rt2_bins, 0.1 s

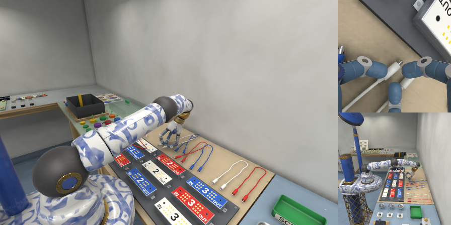R 556 215 21, -46 16 -87, -15 96 25, 21, tips 0 -19 133, 16 9 133, -16 10 133. Base. Camera 42 -385 538, 62 69 -37, 75 -66 1

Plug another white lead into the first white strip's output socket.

0 128 126 126 128 127 128 217 128 128 128 128 128 128 128 128 128 128 128 128
